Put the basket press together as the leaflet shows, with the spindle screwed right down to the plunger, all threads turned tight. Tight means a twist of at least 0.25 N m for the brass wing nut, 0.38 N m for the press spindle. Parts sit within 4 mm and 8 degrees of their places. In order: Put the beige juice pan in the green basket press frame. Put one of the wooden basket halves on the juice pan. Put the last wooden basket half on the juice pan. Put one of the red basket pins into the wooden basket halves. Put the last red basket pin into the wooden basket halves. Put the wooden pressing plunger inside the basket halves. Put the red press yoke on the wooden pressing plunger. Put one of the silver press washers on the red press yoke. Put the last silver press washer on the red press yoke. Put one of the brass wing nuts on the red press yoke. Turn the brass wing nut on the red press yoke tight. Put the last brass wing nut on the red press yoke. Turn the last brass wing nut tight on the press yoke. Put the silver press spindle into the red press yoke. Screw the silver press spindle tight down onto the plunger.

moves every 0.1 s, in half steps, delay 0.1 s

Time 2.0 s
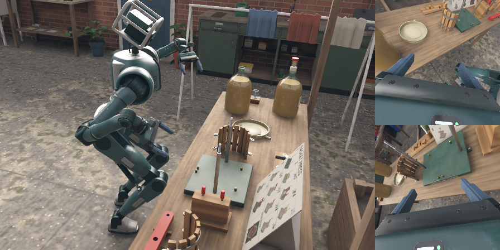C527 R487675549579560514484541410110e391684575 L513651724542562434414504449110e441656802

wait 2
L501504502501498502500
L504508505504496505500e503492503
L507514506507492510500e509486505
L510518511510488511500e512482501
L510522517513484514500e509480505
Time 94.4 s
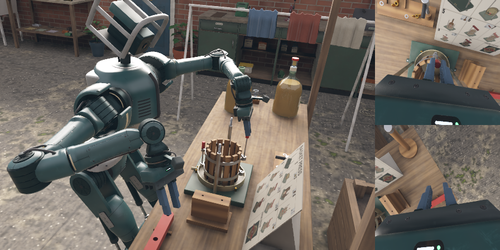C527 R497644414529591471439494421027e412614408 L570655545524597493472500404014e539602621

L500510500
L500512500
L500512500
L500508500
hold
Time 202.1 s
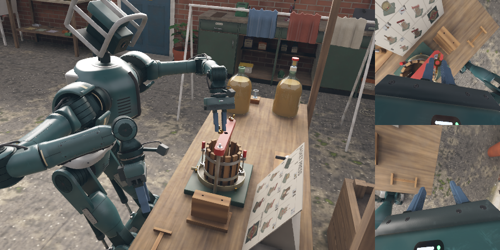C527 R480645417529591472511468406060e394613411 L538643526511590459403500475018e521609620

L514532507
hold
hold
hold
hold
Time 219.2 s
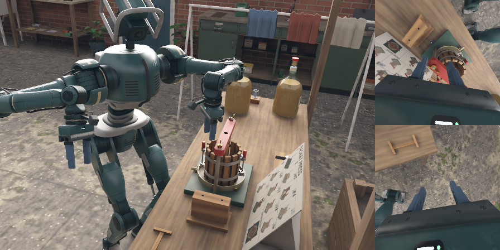C527 R422644460510591461460468414060e345613498 L527645519500600500470500595048e552602587

hold
hold
L515500504499488503500
L531502510499478503500
L542502516497470503500
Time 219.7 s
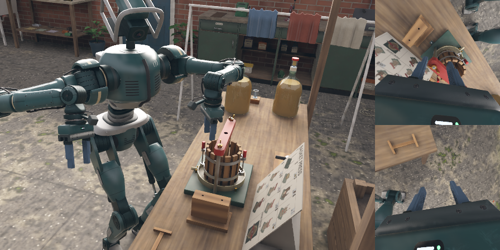C527 R421645460510591461460468414060e345613499 L528645519499600500467500594048e553603588

L545502517497464503500
L550502517498462505500
L551502516498462505500
L551502516495462504500
L550502517495462503500
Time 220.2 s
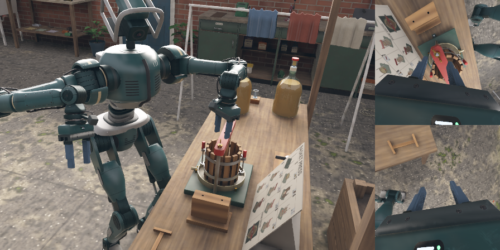C527 R421645460510591461460468414060e345613499 L541646523495600497439499579048e558604597

L550502517496464502500
L550502517497464503500
L551502516495462504500
L551502514495462503500
L551500516494464501500
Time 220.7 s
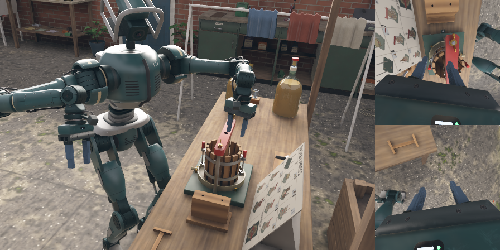C527 R421645460510591461460468414060e345613499 L554646528494599491415499552048e561606606

L551500516494464501500
L553502515494462501500
L553502515496462502500
L551502516496462500500
L551502516493462499500
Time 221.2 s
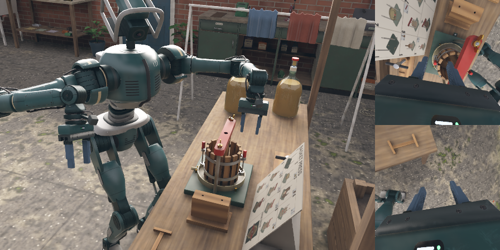C527 R421645460510591461460468414060e345613499 L569646532496599484402499519048e563607614

L554502517493464499500
L553500515496464500500
L551500516496462500500
L553502515495462498500
L554502517494464496500
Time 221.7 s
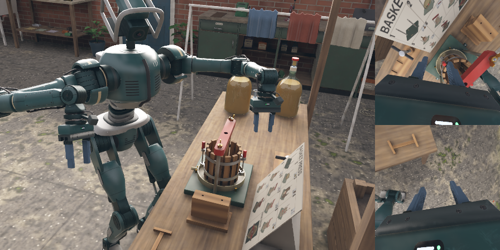C527 R421645460510591461460468414060e345613499 L583647537503598479401499484048e564607619

L554502517494464496500
L552504518495462498500
L554506517495462498500
L554506517496464495500
L554508517496464495500
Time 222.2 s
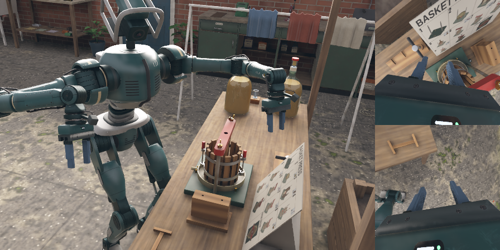C527 R421645460510591461460468414060e345613499 L598648542512596477413499450048e565608623

L552510518496462495500
L550512519496462495500
L552516518496462495500e500500500
Re500500500 L550522517497464495500e500500496
L544528515497464493500
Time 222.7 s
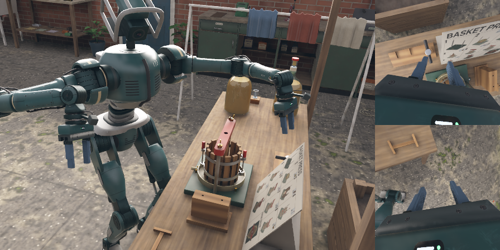C527 R421644460510591461460468414060e345613499 L613651547524595480436499423048e565609623

L537532514497464493500
L521528508498472496500
L509524505499482498500
L503514503
L501504502499498498500
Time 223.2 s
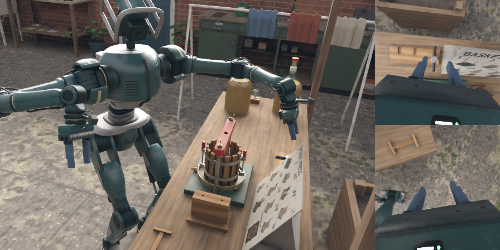C527 R421645460510591461460468414060e345613499 L620658550532594486460500408048e565611622

hold
hold
hold
L500524500
L499550503
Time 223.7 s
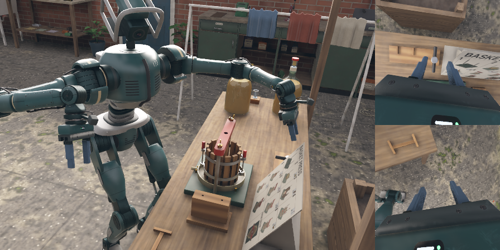C527 R421645460510591461460468414060e345613499 L621659550533593486461500408048e565611622

L499572503
L499580503
L499582503
L499578503
L498566501
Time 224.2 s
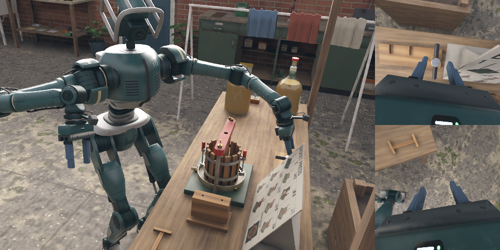C527 R421645460510591461460468414060e345613499 L621677551533593486461500408048e564619622

L498550501500500500500
L498536501
L500522500
hold
L500502500
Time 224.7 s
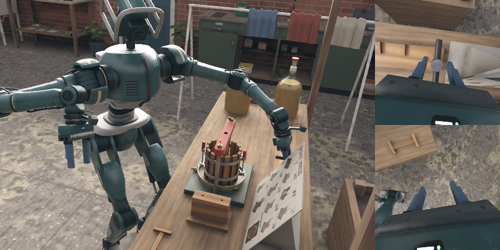C527 R421645460510591461460468414060e345613499 L620690551533593486461500408048e563624621

L500500500500500500460
L500500500500500500460
L500498500500500500460
L500498500500500500467
hold
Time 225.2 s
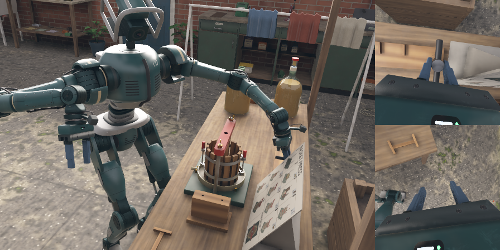C527 R421645460510591461460468414060e345613499 L620690551533593486461500408027e563624620

hold
L500494500
L500468500
L502436499
L499412498500510500500
L497398497500522500500
L492392497500530500500
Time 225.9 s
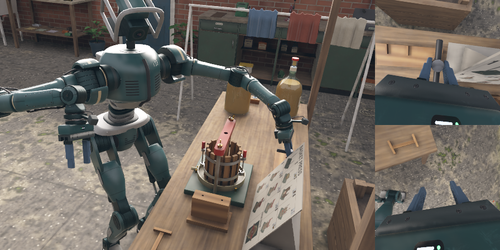C527 R421645460510591461460468414060e345613499 L620679551533593485458500409027e564620622

L484394494500532500500
Re500502500 L474398492500534500500e502458514
L462402489501534502500e500460513
L446410488501534502500e499466516
L435420484500534500500
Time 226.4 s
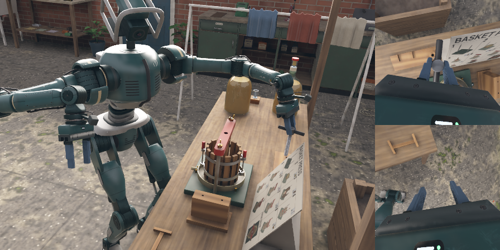C527 R421645460510592461460468414060e345613499 L614651549527593476433500426027e565609627

L424430483500534500500
L414440480500534500500
L408452481500534500500
L403462481501534502500
L400468480499534503500
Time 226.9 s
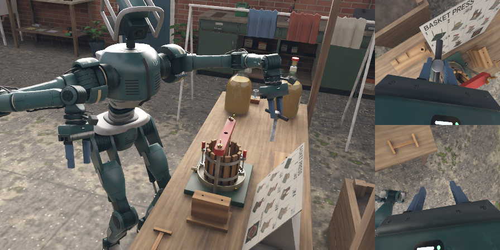C527 R421645460510592461460468414060e345613499 L593633544518593469413501451027e565603630

L397472477499536503500
L398474479500534500500
L396474480500534500500e497486484
L396474480501536502500e495482476
L398472479501534502500e495482471
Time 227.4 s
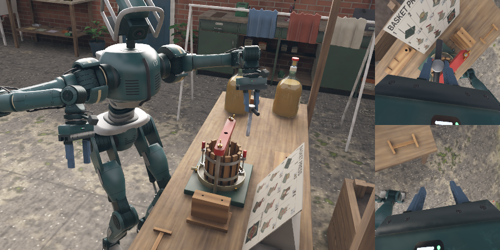C527 R421645460510591461460468414060e345613499 L565625538507593465402501482027e564600627

L398472479500534500500
L406474482500532500500
L428480487499524503500
L452488491499516503500
L476494496500508500500
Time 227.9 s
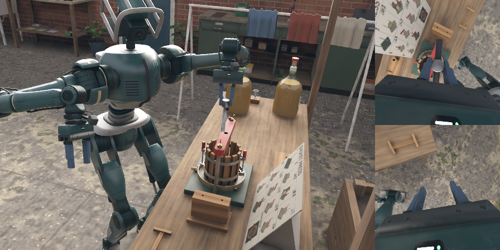C527 R421645460510591461460468414060e345613499 L540619533496594465401500512027e563596618

hold
L498498501
hold
hold
B501497506
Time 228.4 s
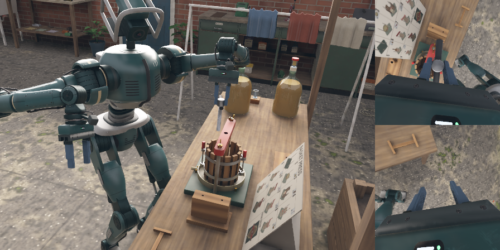C527 R421645460510591461460468414060e345613499 L536618533495594465401500516027e562596617

B503491518
B506484531
B508479542
B510474552
B511470560
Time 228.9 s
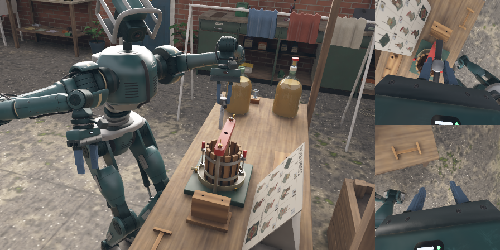C527 R433645452514591462469468411060e351613486 L539618536498594465400500505027e557596622

B512468566
B513467569
B513467568
B513467565
B512470560
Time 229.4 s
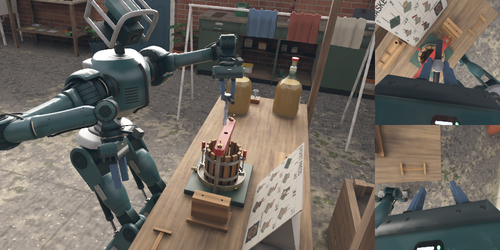C527 R462645438523592467492468406060e374613451 L544618547507594465402500480027e541596633

L500498500 B510474554
B508478545
B506484533
B504490520
B501496509
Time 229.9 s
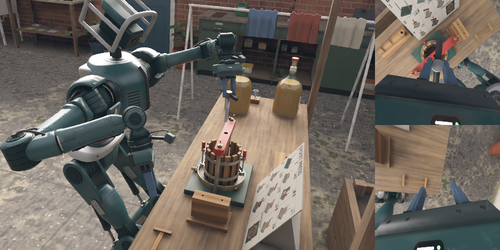C527 R484645433528592472508468406060e397613429 L547618554513594467407500463027e527596639

hold
hold
hold
hold
hold
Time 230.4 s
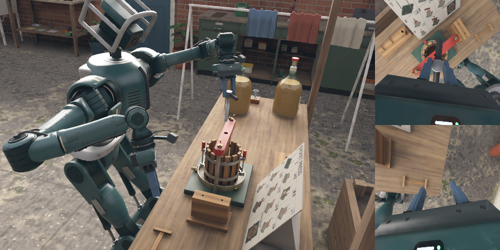C527 R485645433529592472509468406060e399613428 L547618554513594467407500463027e526596640

hold
L502520504
L503538505498502501500
L502530504
hold
hold
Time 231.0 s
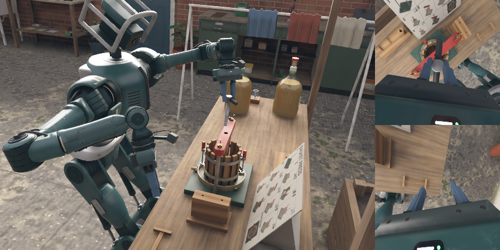C527 R485645433529592472509468406060e399613428 L547624555513593466407499463027e526599642

hold
hold
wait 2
L504510485499500498500
L507522472
L505522478
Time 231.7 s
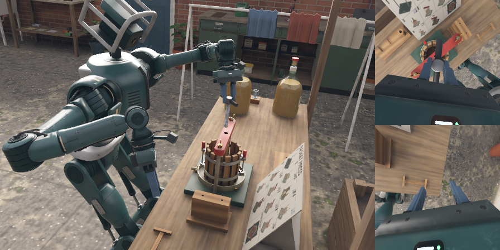C527 R485645433529591472509468406060e399613428 L547626553513593466407500463027e526599641

L500514491
L500506500
hold
L500498500
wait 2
L500502500
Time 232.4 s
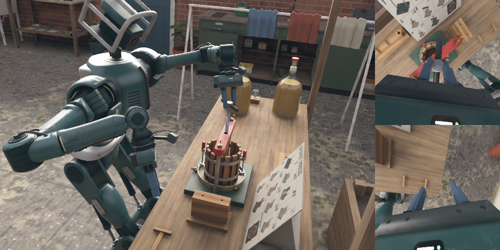C527 R485645433529591472509468406060e399613428 L548629551513593466407500463027e527601639

L500506500
L498508501
L498508501
L500508500
L500508500
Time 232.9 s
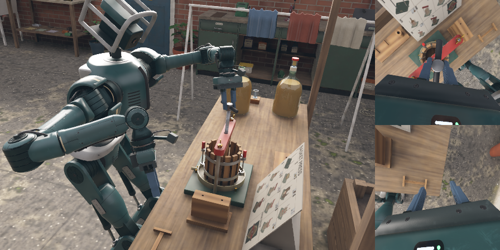C527 R485645433529591472509468406060e399613428 L548631551513593466407500463027e527602639

L500498500
hold
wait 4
L501498497499502498500
L499498498499516498500
L499500498500530500500
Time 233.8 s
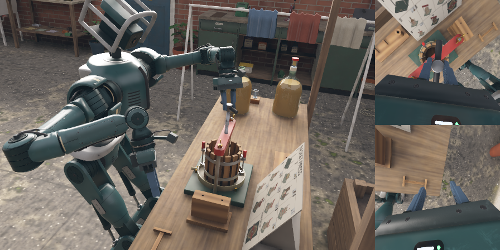C527 R485645433529591472509468406060e399613428 L548631551513593466407500464027e527602639

L499500498500536500500
L499500498500538500500
L499500498500538500500
L499500498500538500500
L499500498500538500500
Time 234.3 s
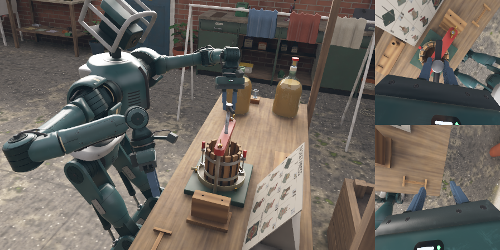C527 R485645433529591472509468406060e399613428 L548631551502593464400500495027e527604639

L499500498500536500500
L499500498500536500500
L499500498500536500500
L499496498500522500500
L501492497500508500500
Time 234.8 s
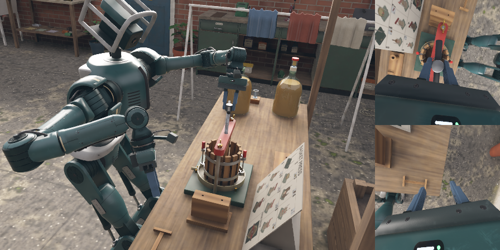C527 R485645433529591472509468406060e399613428 L547631551491593466404501528027e529606636

hold
hold
hold
L500498500500500500500
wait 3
L500500500500500500540
L500500500500500500540
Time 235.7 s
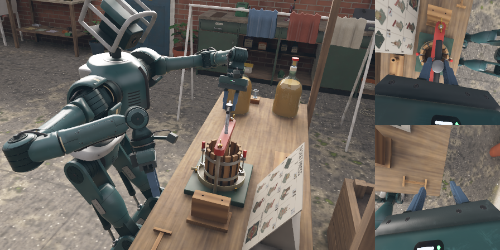C527 R485645433529591472509468406060e399613428 L547631551489594467405500532027e529606635

L500500500500500500540
L500500500500500500540
L500500500500500500540
L500500500500500500534
hold
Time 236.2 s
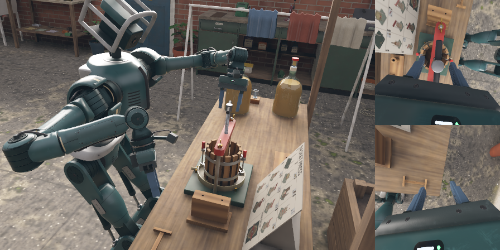C527 R485645433529591472509468406060e399613428 L547631551489594466405501532065e529606635

hold
hold
hold
L489500496505500497500
L466496489519500493500
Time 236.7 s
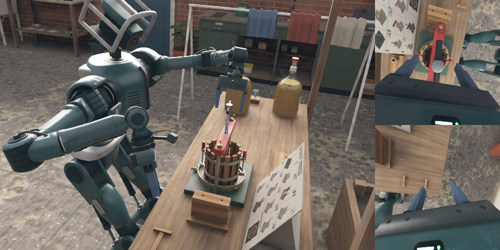C527 R485645433529591472509468406060e399613428 L547631551489594466405501532090e529606635

L446492483531500490500
L435494484536500488500
L437498498534500487500e501456455
L445502523526500490500e492452488
L458500548518500496500e489466523
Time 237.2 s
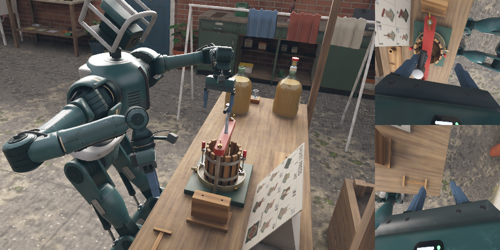C527 R485645433529592472509468406060e399613428 L534631548498600492405501532091e530597624

L482500566509496500500
L513500567503492501500
L539502550500488500500
L552502527500484500500
L557502495500482500500
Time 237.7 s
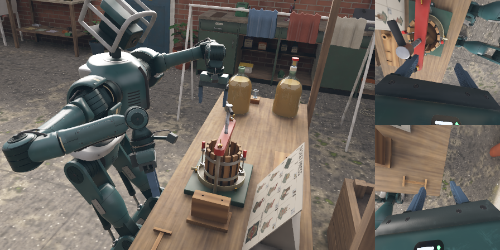C527 R485645433529591472509468406060e399613428 L532631562501600499404501527090e527594634

L554502468500480500500
L537502443500482500500
L515502427499482498500
L487502424499484498500
L463502440499484498500
